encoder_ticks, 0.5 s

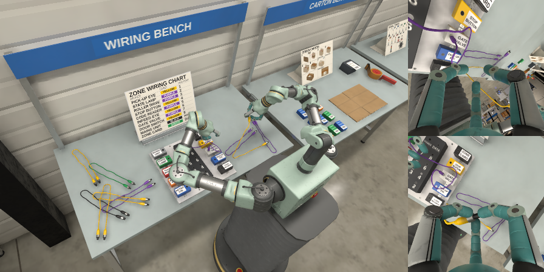R joints 98 38 -69 122 -131 117 -46, 472 -112 286, 38 20 -90, 6 -98 -19, 13, tips 0 -15 131, 11 6 131, -14 7 131. L joints 79 40 -62 97 -108 101 -1, 515 103 211, -1 -56 -83, 89 -38 25, 34, tips 0 25 147, 22 -12 147, -22 -12 146. Torso joints 377. Base. Camera -163 764 1332, 48 -42 -77, -58 -81 9
3162,2478,1268,3435,553,3376,1522,13,0,-15,131,11,6,131,-14,7,131,2950,2498,1342,3153,820,3193,2032,34,0,25,147,22,-12,147,-22,-12,146,377,0,0,2048

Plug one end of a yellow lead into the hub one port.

2798,2449,1486,3336,605,3260,1947,0,-1,-6,125,7,3,128,-2,-4,120,2804,2460,1447,3250,924,2957,1555,34,0,25,147,22,-12,147,-21,-13,146,378,0,0,2048
